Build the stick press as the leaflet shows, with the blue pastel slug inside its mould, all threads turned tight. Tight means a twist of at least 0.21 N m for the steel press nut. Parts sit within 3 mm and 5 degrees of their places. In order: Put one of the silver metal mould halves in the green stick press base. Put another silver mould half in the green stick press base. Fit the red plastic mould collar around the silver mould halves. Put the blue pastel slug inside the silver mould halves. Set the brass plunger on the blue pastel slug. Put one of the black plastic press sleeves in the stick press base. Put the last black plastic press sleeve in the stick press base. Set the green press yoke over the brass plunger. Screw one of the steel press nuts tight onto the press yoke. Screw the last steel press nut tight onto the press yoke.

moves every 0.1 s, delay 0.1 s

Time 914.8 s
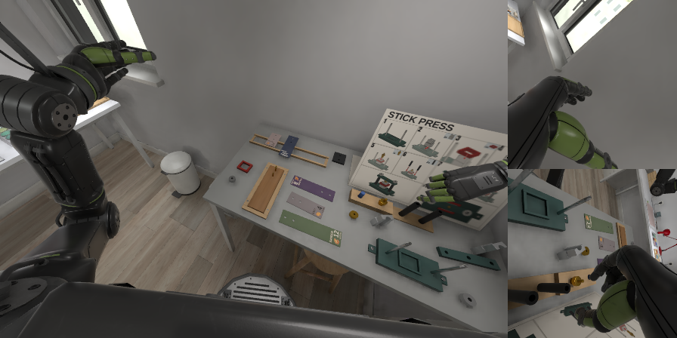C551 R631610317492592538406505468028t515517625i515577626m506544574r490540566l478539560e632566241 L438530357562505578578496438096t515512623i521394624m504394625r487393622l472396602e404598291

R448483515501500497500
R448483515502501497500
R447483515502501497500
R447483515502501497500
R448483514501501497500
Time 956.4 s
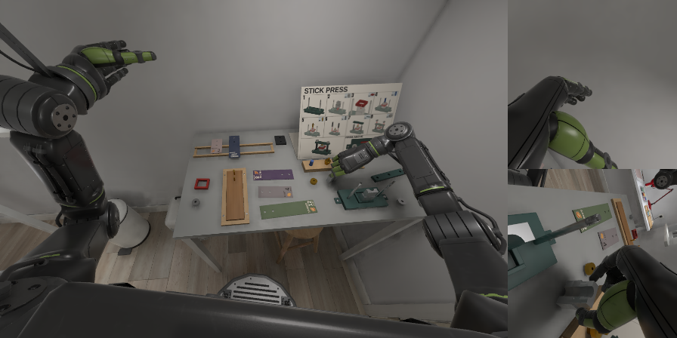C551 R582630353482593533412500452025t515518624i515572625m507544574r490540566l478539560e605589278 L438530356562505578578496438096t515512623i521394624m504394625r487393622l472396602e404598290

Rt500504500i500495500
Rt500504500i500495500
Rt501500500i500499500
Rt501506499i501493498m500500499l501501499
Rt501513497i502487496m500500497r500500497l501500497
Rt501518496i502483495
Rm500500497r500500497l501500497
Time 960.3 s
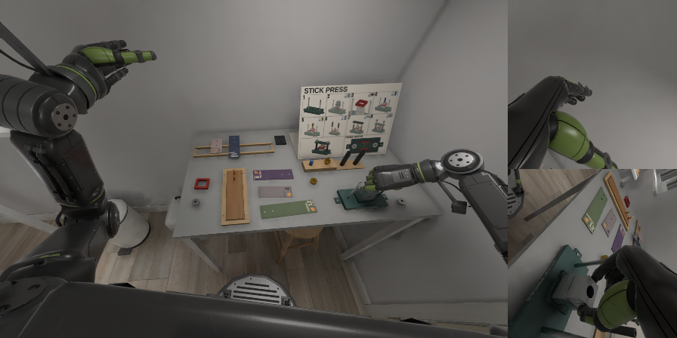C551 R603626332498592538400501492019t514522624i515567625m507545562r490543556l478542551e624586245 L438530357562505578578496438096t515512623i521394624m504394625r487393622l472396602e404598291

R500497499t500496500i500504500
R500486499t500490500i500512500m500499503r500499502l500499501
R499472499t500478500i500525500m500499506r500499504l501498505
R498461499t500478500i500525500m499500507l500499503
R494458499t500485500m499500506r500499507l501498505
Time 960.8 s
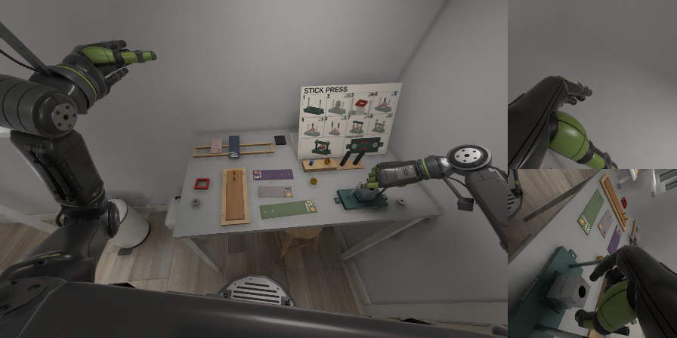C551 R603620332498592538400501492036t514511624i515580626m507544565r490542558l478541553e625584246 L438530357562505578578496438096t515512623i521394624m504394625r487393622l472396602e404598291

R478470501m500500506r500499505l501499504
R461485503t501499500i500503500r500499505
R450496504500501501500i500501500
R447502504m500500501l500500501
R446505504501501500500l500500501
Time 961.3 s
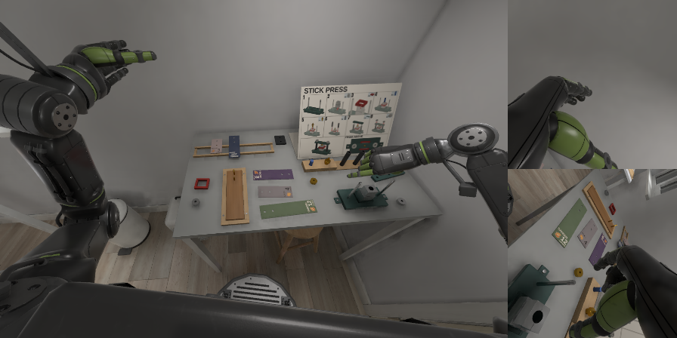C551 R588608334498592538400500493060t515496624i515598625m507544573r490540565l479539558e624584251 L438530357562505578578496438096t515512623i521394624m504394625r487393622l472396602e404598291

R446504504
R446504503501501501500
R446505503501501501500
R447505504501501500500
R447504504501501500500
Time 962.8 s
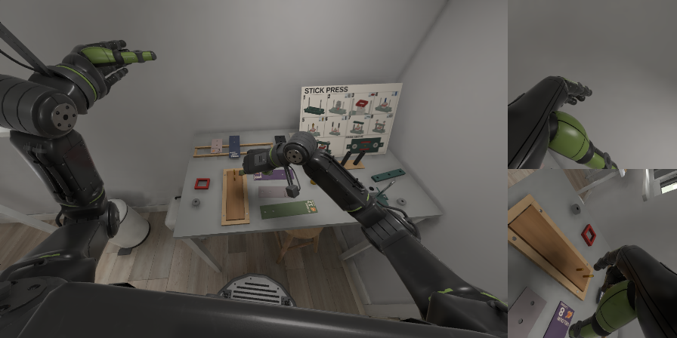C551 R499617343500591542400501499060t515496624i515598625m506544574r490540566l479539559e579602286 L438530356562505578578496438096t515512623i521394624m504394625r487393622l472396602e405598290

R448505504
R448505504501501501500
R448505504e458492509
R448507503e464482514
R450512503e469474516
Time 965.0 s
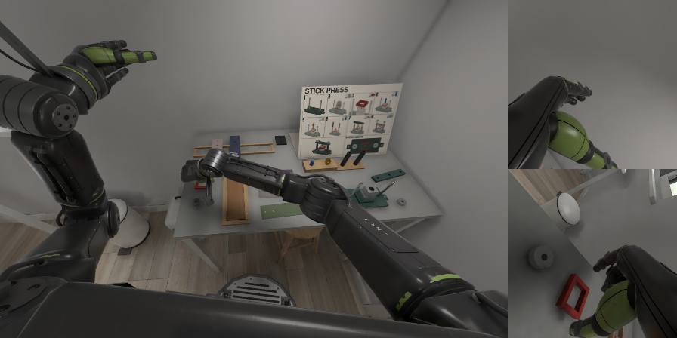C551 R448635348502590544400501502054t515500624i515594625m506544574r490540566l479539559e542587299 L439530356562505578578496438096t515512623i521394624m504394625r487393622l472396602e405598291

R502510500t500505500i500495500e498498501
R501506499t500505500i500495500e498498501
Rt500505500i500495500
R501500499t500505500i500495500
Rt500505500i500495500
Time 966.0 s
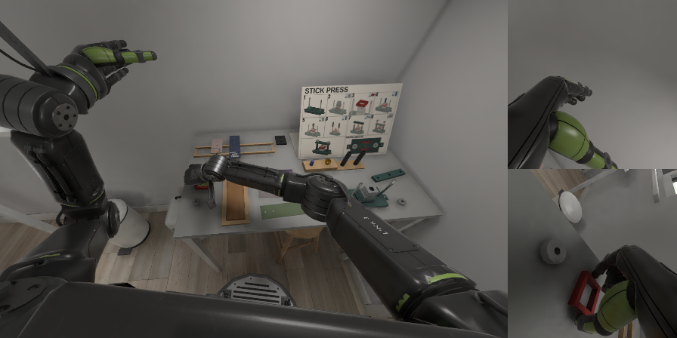C551 R449640349501590544400501502036t514511624i514580625m506544574r490540566l479539559e542587300 L439530356562505578578496438096t515512623i521394624m504394625r487393622l472396602e405598291

Rt501499500i501495500
Rt501501500i501499500
Rt501508500i501493500m500500499r500500499l500500499
R502500499500499499500t502515499i502487498m500500497r500500497l501500497
R502499499t502519498i502483497
R503491498i502483497m500500497r500500497
R506481498t501518498i502481497m500500497r500500497l501501498
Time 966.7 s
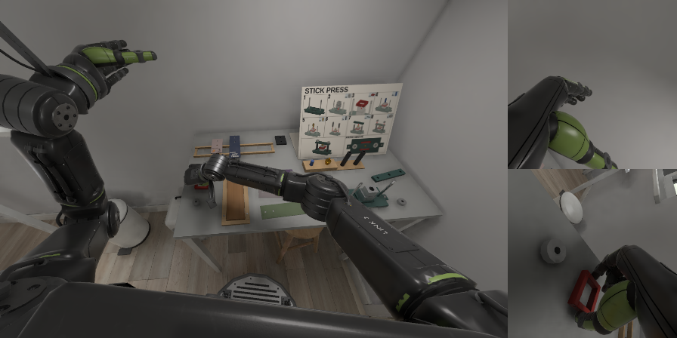C551 R449640349502590544400501501032t515514624i515577625m506544571r490540564l479539557e542586300 L439530356562505578578496438096t515512623i521394624m504394625r487393622l472396602e405598291

R517470498t501518497m500500497l501500498
R529464496m500500497r500500497l500500498e534481512
R541466495t501519497m500500497r500500497l500500498e543481511
R548471494e548486505
R551476493499499500500m500500497r500501497l500501498e549491499
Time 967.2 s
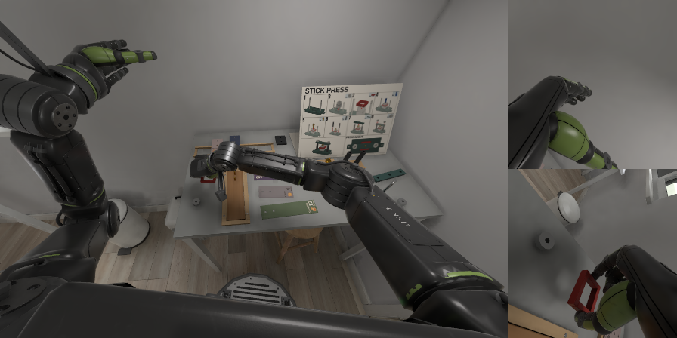C551 R461625348502590544400501501032t515514624i515577625m507544567r490540560l479540554e556579304 L439530356562505578578496438096t515512623i521394624m504394625r487393622l472396602e405598291

R552480493e550490495
R553483493500499500500
R554485493500499500500m500501498r500501499l500501499
R554486493
R554486494499499500500
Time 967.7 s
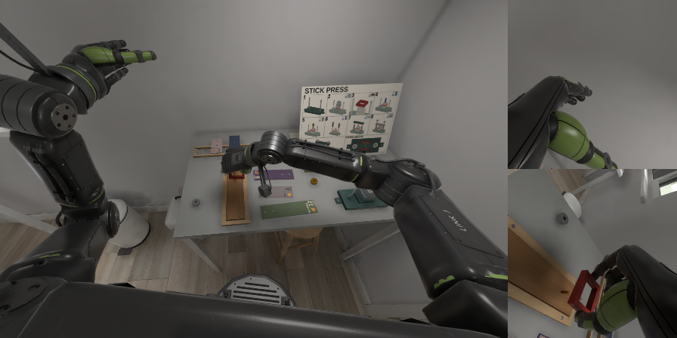C551 R489615344500590544400500500032t515514624i515577626m507544564r490541557l478541552e584575300 L439530356562505578578496438096t515512623i521394624m504394625r487393622l472396602e405598290

R555486494r499501499l500501499
R555486493499498500500
R554487493
R554487494500499499500e538485469
R554487494500499499500
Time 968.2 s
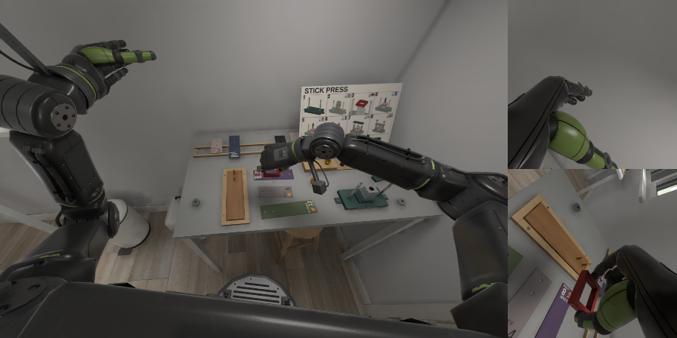C551 R518608341499590543400500498032t515514624i515577626m507545563r490542556l478542551e608569286 L438530356562505578578496438096t515512623i521394624m504394625r487393622l472396602e405598290

R554486494
R554487493499499500500
R555488493499498500500
R555489494
R554490494500499500500
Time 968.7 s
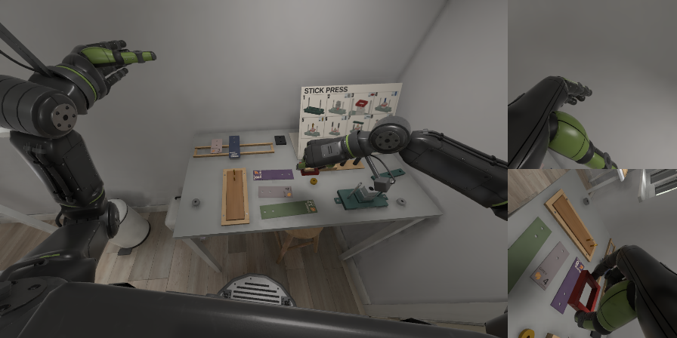C551 R548602338499590543400501496032t515514624i515577626m507545563r490542556l478542551e625563267 L438530356562505578578496438096t515512623i521394624m504394625r487393622l472396602e404598290

R554492494
R554494494
R554496493499499500500
R554500493e507490477
R553507494
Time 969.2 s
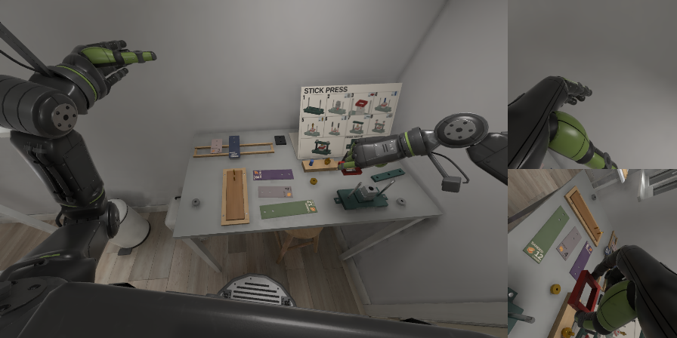C551 R578598334497590543400500494032t515514624i515577626m507545563r490542556l478542551e632559249 L438530357562505578578496438096t515512623i521394624m504394625r487393622l472396602e404598291

R550514494500500499500
R541526495
R531537496
R516538497
R504531498
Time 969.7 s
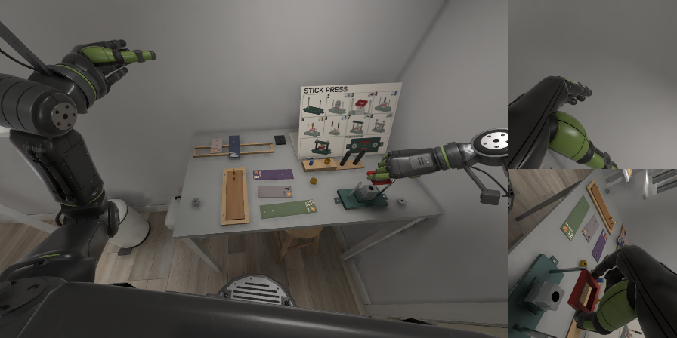C551 R603610331498591542400500494032t515514624i515577626m507545563r490542556l478542551e633558242 L438529357562505578578496438096t515512623i521394624m504394625r487393622l472396602e404598291

R499517499
Rt500518497r500501500
hold
hold
hold
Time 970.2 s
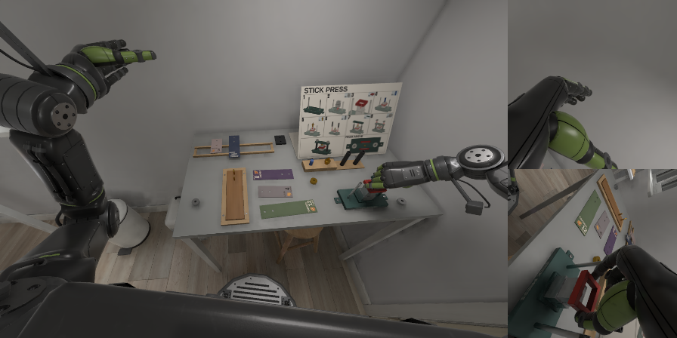C551 R605619331498591542400501494032t514514624i515577626m507545563r490543556l478542551e633560242 L438529357562505578578496438096t515512623i521394624m504394625r487393622l472396602e404598291

hold
hold
R498498500
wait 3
R498501498
R498504497
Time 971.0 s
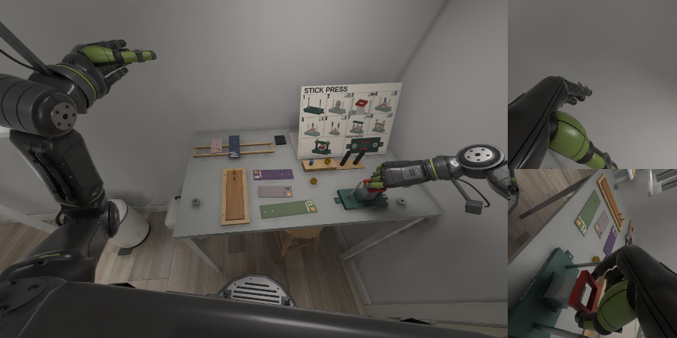C551 R604619331498591542400501494032t514514624i515577626m507545563r490543556l478542551e633560242 L438529357562505578578496438096t515512623i521394624m504394625r487393622l472396602e404598291

R499506497
R499505498
R499504499501500500500
R499504500
R499503499
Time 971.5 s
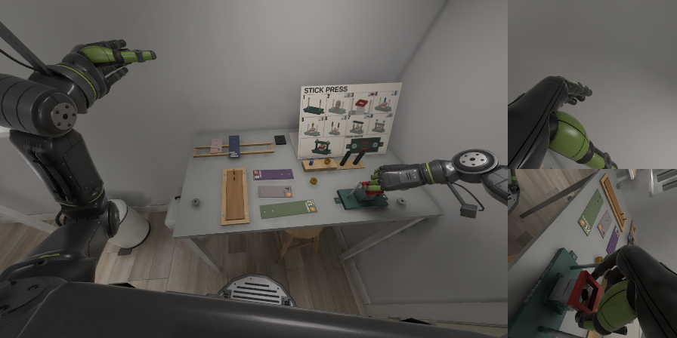C551 R604622330498590543400501494032t514514624i515577625m507545563r490543556l478542551e633561242 L438529357562505578578496438096t515512623i521394624m504394625r487393622l472396602e404598291

hold
hold
hold
R499492499
R499486499
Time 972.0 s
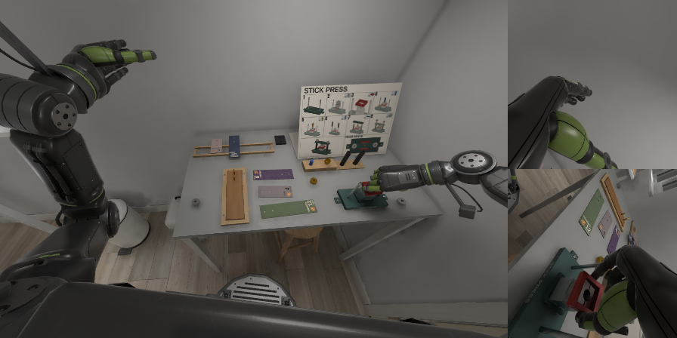C551 R604622330498590543400501494032t514514624i515577625m507545563r490543556l478542551e633561242 L438529357562505578578496438096t515512623i521394624m504394625r487393622l472396602e404598291

R499489499
hold
R500498500t503518498
hold
hold
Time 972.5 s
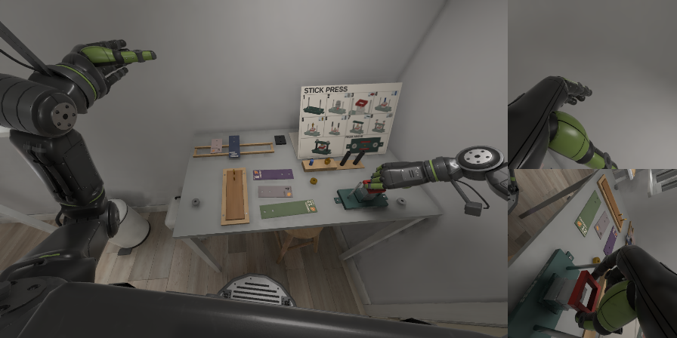C551 R604619331498590543400501494032t514513624i515577625m507545563r490543556l478542551e633560242 L438529357562505578578496438096t515512623i521394624m504394625r487393622l472396602e404598291

R500500499499502501500
R500502500498503501500
R500504500498502500500
R499505499
R499505499t500519497
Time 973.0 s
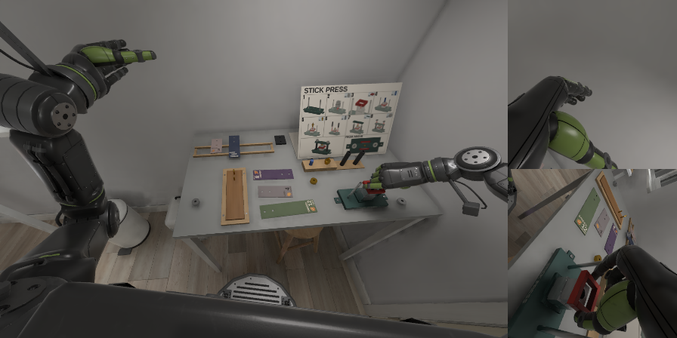C551 R604620331499591541400500497032t515513624i515577625m507545563r490543556l478542551e633561242 L438529357562505578578496438096t515512623i521394624m504394625r487393622l472396602e404598291

R499504499
R499503499
hold
R500499499
hold
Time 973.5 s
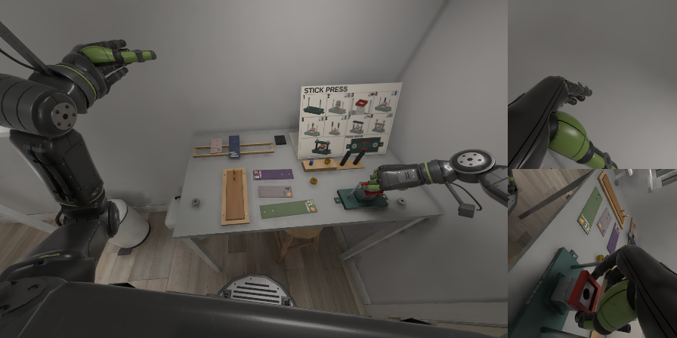C551 R604623331499591541400500496032t514514624i515577626m507545563r490543556l478542551e632561243 L438529357562505578578496438096t515512623i521394624m504394625r487393622l472396602e404598291

hold
hold
hold
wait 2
R500505499
R500511499
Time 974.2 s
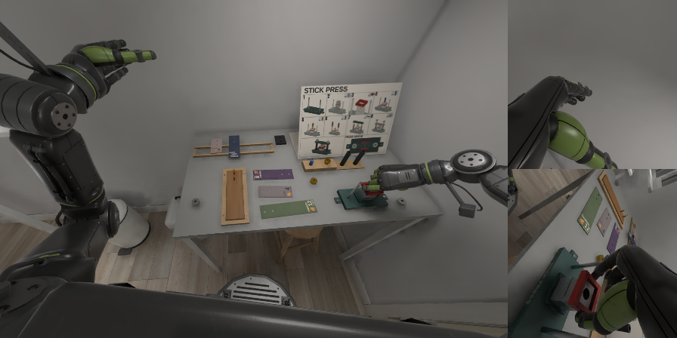C551 R604623331499591541400500496032t514514624i515577626m507545563r490543556l478542551e633561243 L438529357562505578578496438096t515512623i521394624m504394625r487393622l472396602e404598291

R500512499500500499500
R500508499
R500504499
Rt503518497
hold
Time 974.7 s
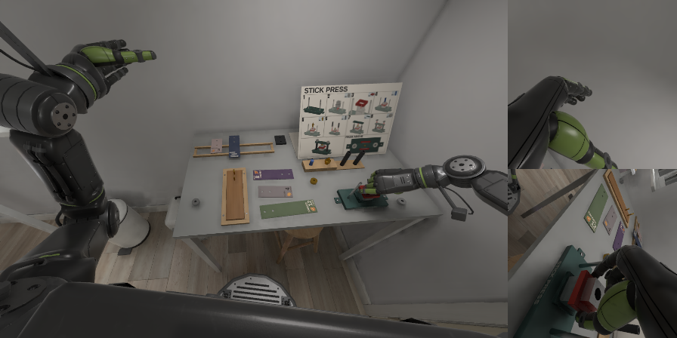C551 R604628331499591541400501496032t514514624i515577626m507545563r490543556l478542551e632563243 L438529357562505578578496438096t515512623i521394624m504394625r487393622l472396602e404598291

hold
Rt501509499i501490499
Rt499500500i500499500
Rt500498500i500502500
R500496499t500496500i500504500
R499485499t500491500i500509500m500499503r500499502l500499501
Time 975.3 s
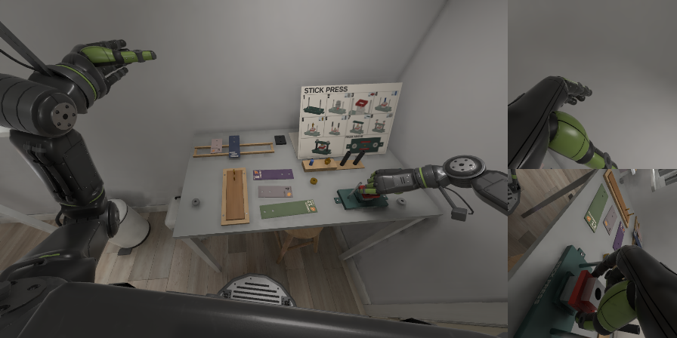C551 R604628331499591541400501496034t513513624i515579626m507545563r490543556l478542551e632563243 L438529357562505578578496438096t515512623i521394624m504394625r487393622l472396602e404598291

R499471499t501493500i501509499m500499507r501497503l501497503
R499457499t501496500i500505500m500498507r500498506l500498504
R497451500t501500500m500499507r500499504l501498506
R491460507i500499500m500500505r500500503e500491506
R483475516500502500500r500500502l501500504
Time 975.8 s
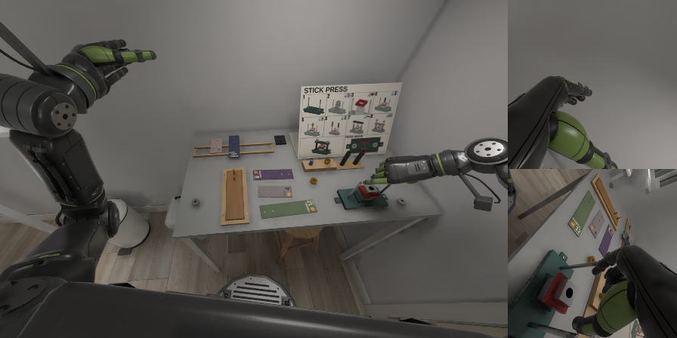C551 R604611331499591541400501497045t515506624i515588626m507543570r490540561l478540555e633559241 L438529357562505578578496438096t515512623i521394624m504394625r487393622l472396602e404598291

R472493526500504500500r500500502
R463507533500507500500m500500501r500500502l500500502
R460512536500509500500r500500502
R460513536500510500500r500500502
R460514535501511500500r500500502
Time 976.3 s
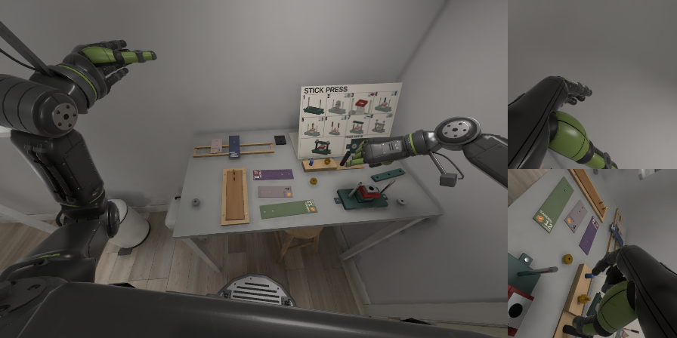C551 R589608346503592540400501506044t515506624i515587625m507543574r490540564l478539559e629562256 L438530357562506578578496438096t515512623i521394624m504394625r487393622l472396602e404598291

R461515535501511500500
R461516535501510500500e477508538
R462517534501509500500e475507536
R471518527501506500500
R481518517501503500500
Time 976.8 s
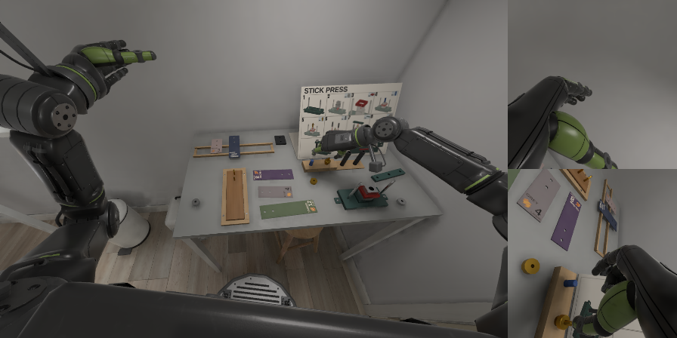C551 R568617366511592539403501525044t515506624i515587625m507543574r490540566l478539559e618567276 L438530356562505578578496438096t515512623i521394624m504394625r487393622l472396602e404598290

R491512507
hold
hold
hold
hold
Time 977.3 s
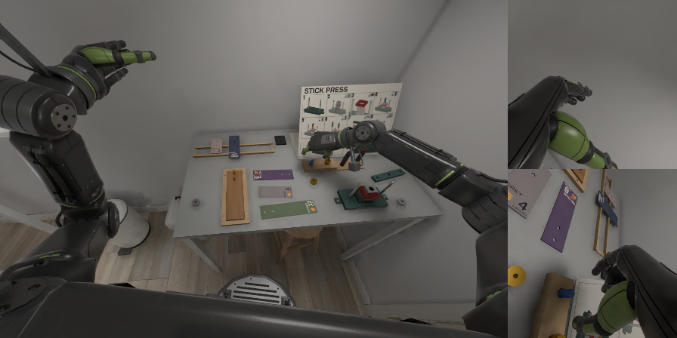C551 R563623371512591539404501527044t515506624i515587625m507543574r490540566l478539559e614570280 L438530356562505578578496438096t515512623i521394624m504394625r487393622l472396602e404598290

hold
hold
R500499499
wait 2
R500507499t500505500i500494500
R500515499
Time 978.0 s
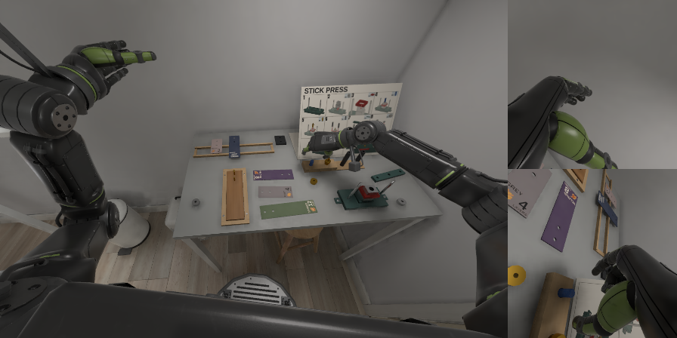C551 R563623371512591539404501527044t515506624i515587625m507543574r490540566l478539559e614570280 L438530356562505578578496438096t515512623i521394624m504394625r487393622l472396602e404598290

R499516499
R499513499501501500500t500504500i500495500
R500510498t500504500i500495500
R500507498i500495500
Rt500504500i500495500
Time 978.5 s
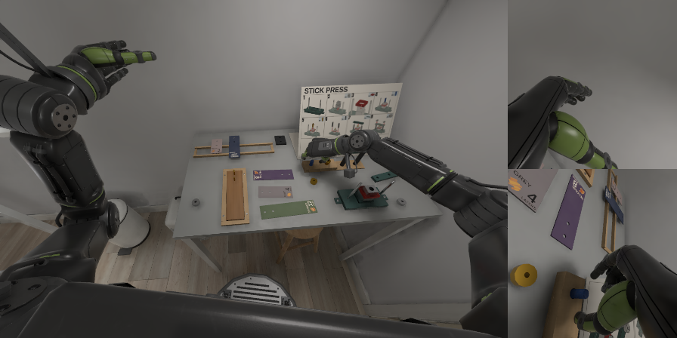C551 R563631371512591540404501528033t515513624i515579625m507543574r490540566l478539559e613574280 L438530356562505578578496438096t515512623i521394624m504394625r487393622l472396602e404598290

Rt500504500i500495500
R500499499i500495500
Rt501504500i500495500
Rt501504500i500495500
Rt500504500i500495500
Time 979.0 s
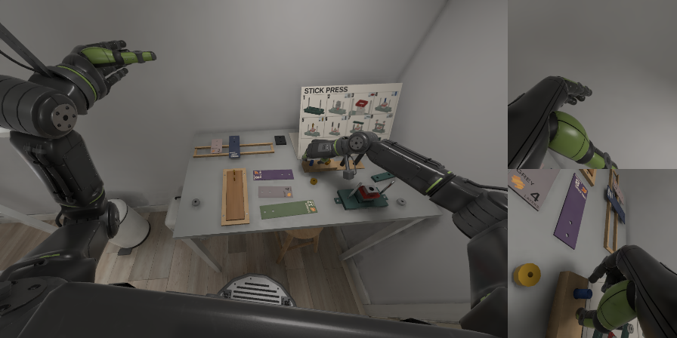C551 R563632371512591540404501528025t515518624i515572625m507543574r490540566l478539559e612574280 L438530356562505578578496438096t515512623i521394624m504394625r487393622l472396602e404598290

Rt500504500i500495500
Rt500504500i500495500
Rt500504500i500495500
Rt500504500i500495500
Rt500505500i500495500
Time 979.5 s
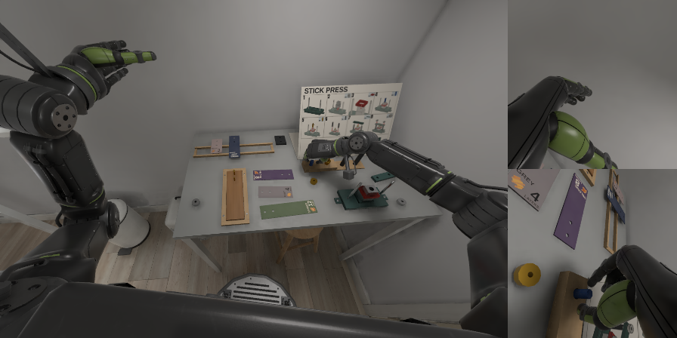C551 R563632371512591540404501528015t515523624i515564625m507543574r490540566l478539559e612574280 L438530356562505578578496438096t515512623i521394624m504394625r487393622l472396602e404598290

Rt500505500i501495500
Rt500505500i501495500
Rt500505500i501495500
Rt499505500i500495500
Rt500501500i500498500
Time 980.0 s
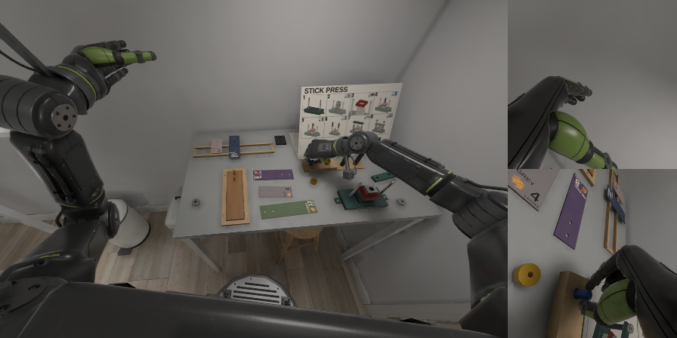C551 R563632371512591540404501528005t515530624i516557626m507543574r490540566l478539559e612574280 L438530356562505578578496438096t515512623i521394624m504394625r487393622l472396602e404598290

R500499499500499500500t500505499i500494498r500500499
Rt501509497i502490496m500500497r500500497l501500497
Rt501512496i502488495
Ri502489496m500500497r500500497
Rt501513497i502488496m500500497r500500497l501501497
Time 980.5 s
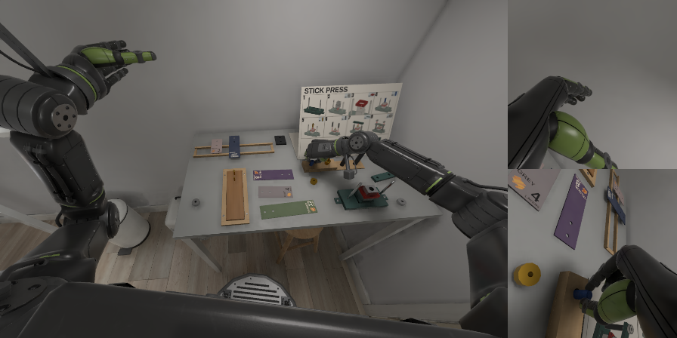C551 R563632371512591540404501527003t515531624i516556625m507543572r490540564l479539557e612574280 L438530356562505578578496438096t515512623i521394624m504394625r487393622l472396602e404598290

Rm500500497
Rt501512497m500500497r500500497
R500498499i502487495m500500497r500500497l500500498e497508500
Re495516498
R500499499m500500497r500501497l500500498e494519497
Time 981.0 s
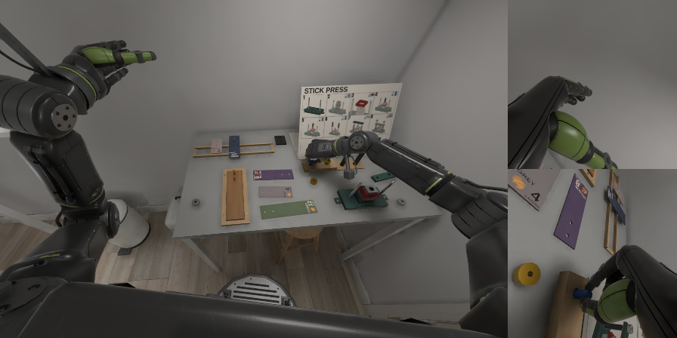C551 R563631371512591540404501527003t515532624i516556626m507544568r490540560l479540554e612576280 L438530356562505578578496438096t515512623i521394624m504394625r487393622l472396602e404598290

Re493519497
Rm500500497l500501499e491519497
R501498499e491518497
Rm500501498r499501499l500501499e491516498
hold
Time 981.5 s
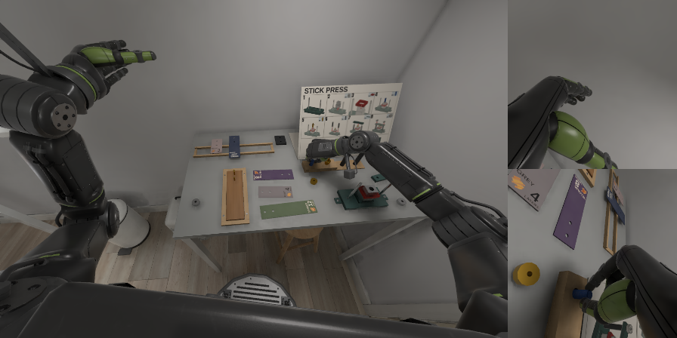C551 R563631371511591540404500527003t515532625i516556626m507544564r490541557l479541552e608586278 L438530356562505578578496438096t515512623i521394624m504394625r487393622l472396602e404598290

hold
hold
R500495499
R500489498
R501482498
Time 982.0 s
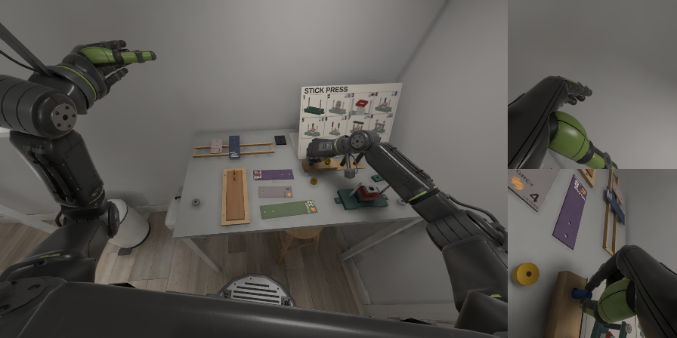C551 R563630370512591539404501527003t515532625i516556626m507545563r490542556l478541551e607588277 L438530356562505578578496438096t515512623i521394624m504394625r487393622l472396602e404598290

R504477495
R513474486
R523473477
R530478470
R533484467
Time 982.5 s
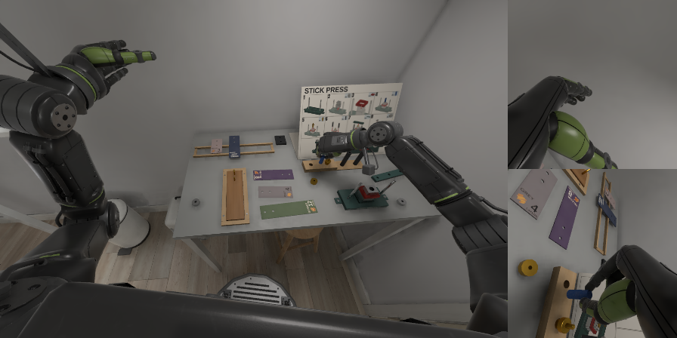C551 R570618363512591540404500527003t515532625i516556626m507545563r490542556l478541551e614583272 L438530356562505578578496438096t515512623i521394624m504394625r487393622l472396602e405598290

R535488466498500501500
R535490466
R535491466498500501500
R534491466498500502500
R534491466498500502500
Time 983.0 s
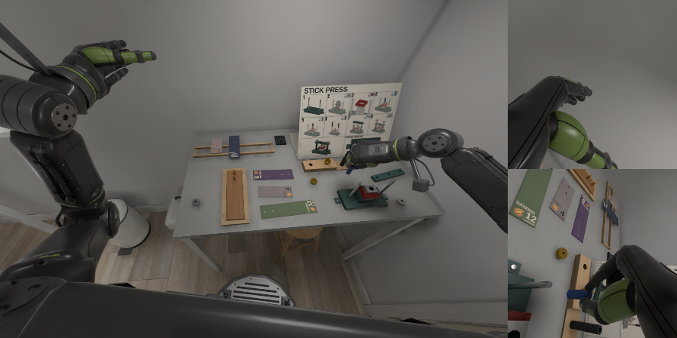C551 R589612345510592538404499528003t515532625i516556626m507545563r490542556l478541551e627575253 L438530356562505578578496438096t515512623i521394624m504394625r487393622l472396602e404598290

R534494468498500501500
R526500475498500501500
R517506483
R509505491
hold
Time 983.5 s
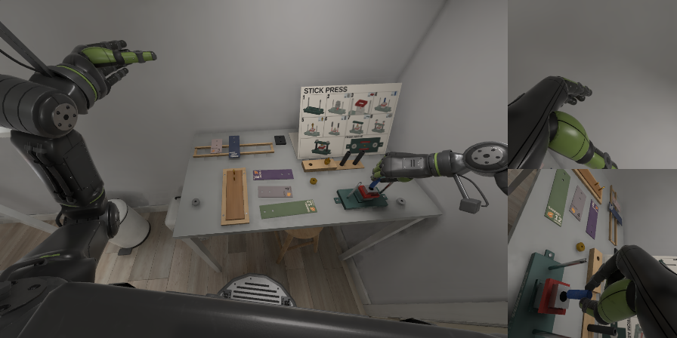C551 R603612332508593536404498528003t515532625i516556626m507545563r490542556l478541551e633565237 L438530357562505578578496438096t515512623i521394624m504394625r487393622l472396602e404598291

R499499499
hold
hold
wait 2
R499499498
hold
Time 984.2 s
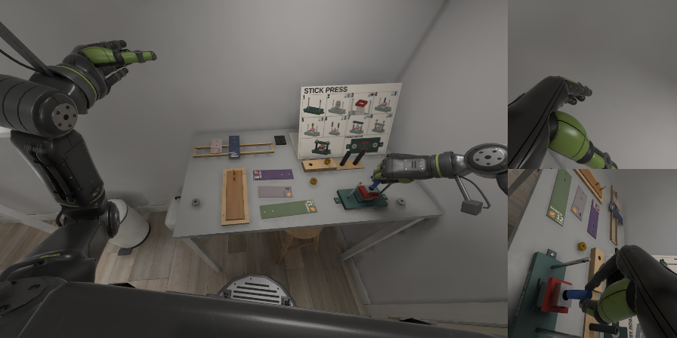C551 R604612331508593535404498528003t515532625i516556626m507545563r490542556l478541551e633564236 L438530357562505578578496438096t515512623i521394624m504394625r487393622l472396602e404598291

hold
hold
R499500500502499499500
R499502500503499498500
R499505499
R499507499501500499500
